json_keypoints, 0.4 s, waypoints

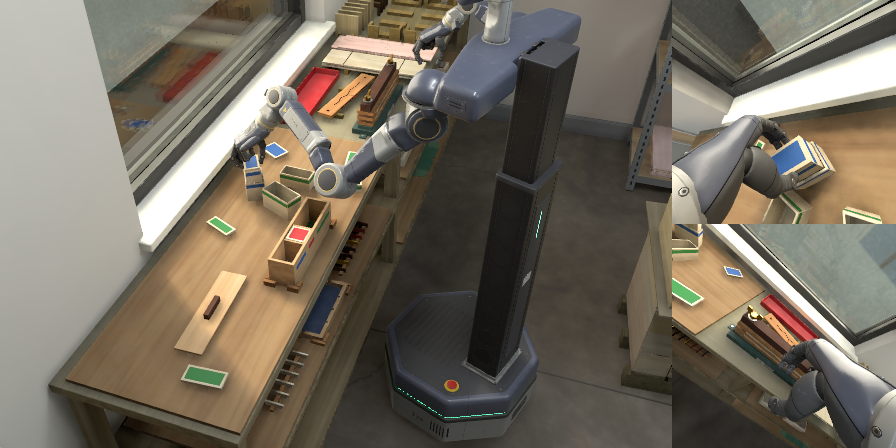R 443 -360 1031, 0 0 -100, 91 42 0, 43, tips 15 17 125, 23 76 125, 7 76 125, -10 41 66, -22 39 60. L 603 337 931, -2 -4 -100, -63 -77 4, 41, tips 15 -19 124, 24 -75 125, 6 -75 125, -10 -43 56, -22 -42 51. Base. Camera -696 1473 2117, 50 -58 -64, -77 -64 -2
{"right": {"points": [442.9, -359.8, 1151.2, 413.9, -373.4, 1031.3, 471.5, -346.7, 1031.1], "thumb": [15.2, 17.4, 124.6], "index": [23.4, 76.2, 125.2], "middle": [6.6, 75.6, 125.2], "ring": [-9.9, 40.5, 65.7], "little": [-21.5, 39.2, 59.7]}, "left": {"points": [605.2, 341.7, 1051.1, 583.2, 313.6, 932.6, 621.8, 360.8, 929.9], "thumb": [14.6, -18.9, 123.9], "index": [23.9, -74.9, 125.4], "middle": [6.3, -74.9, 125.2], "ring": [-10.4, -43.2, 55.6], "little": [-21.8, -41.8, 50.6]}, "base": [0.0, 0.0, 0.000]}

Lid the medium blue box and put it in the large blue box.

{"right": {"points": [443.0, -360.3, 1151.0, 414.0, -373.8, 1031.1, 471.5, -347.1, 1030.9], "thumb": [15.3, 18.0, 124.6], "index": [23.8, 75.8, 125.2], "middle": [6.6, 75.1, 125.2], "ring": [-9.9, 40.7, 65.7], "little": [-21.2, 39.3, 59.1]}, "left": {"points": [604.3, 334.9, 1049.3, 587.9, 316.4, 929.7, 617.0, 352.1, 929.0], "thumb": [16.2, -39.8, 119.0], "index": [23.2, -65.8, 123.0], "middle": [5.9, -64.1, 122.2], "ring": [-10.7, -43.6, 55.4], "little": [-21.4, -41.8, 50.5]}}
